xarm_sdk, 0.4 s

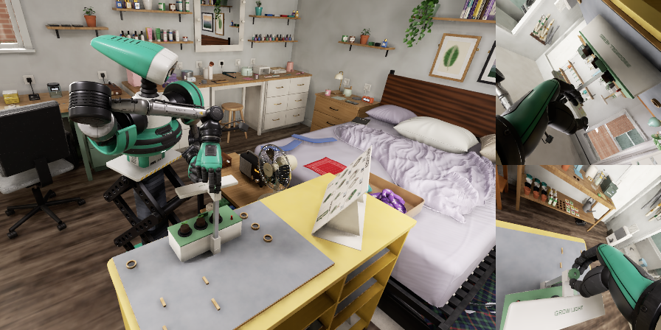R 480 -190 1090, 0 0 -100, 53 -85 0, 16, tips 16 31 124, 24 64 126, 6 60 125, -11 43 56, -22 42 51. L 362 -37 997, 100 -4 0, 4 100 0, 30, tips 15 -24 124, 23 -70 125, 6 -70 126, -10 -40 66, -21 -39 60. Base. Camera 901 -813 1583, -39 78 -48, 88 47 6
right.set_servo_cartesian([479.6, -189.9, 1089.6, -179.8, 0.2, 32.1])
right.set_gripper_position(141)
right.move_thumb(15.9, 30.8, 124.1)
right.move_index(23.7, 63.7, 125.6)
right.move_middle(6.3, 59.8, 124.5)
right.move_ring(-10.5, 43.1, 55.9)
right.move_little(-22.1, 42.1, 50.7)
left.set_servo_cartesian([361.7, -37.3, 996.5, 145.6, 89.7, 143.2])
left.set_gripper_position(269)
left.move_thumb(14.7, -24.2, 124.5)
left.move_index(23.3, -69.5, 125.5)
left.move_middle(6.4, -69.6, 125.6)
left.move_ring(-9.6, -40.1, 65.8)
left.move_little(-21.0, -38.7, 59.9)
base.move(0.0, 0.0, 0.0)

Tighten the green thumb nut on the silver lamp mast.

right.set_servo_cartesian([479.1, -188.6, 1089.1, -179.9, -0.1, 40.3])
right.set_gripper_position(12)
right.move_thumb(20.3, 41.7, 121.2)
right.move_index(22.3, 54.2, 122.3)
right.move_middle(6.0, 57.3, 123.6)
right.move_ring(-10.8, 43.4, 55.8)
right.move_little(-21.5, 41.7, 51.1)
left.set_servo_cartesian([362.1, -36.7, 996.7, 148.5, 89.7, 146.2])
left.set_gripper_position(268)
left.move_thumb(14.9, -24.1, 124.5)
left.move_index(23.3, -69.6, 125.5)
left.move_middle(6.3, -69.7, 125.6)
left.move_ring(-9.7, -39.7, 65.1)
left.move_little(-21.0, -38.9, 59.2)
base.move(-0.1, -0.1, 0.0)
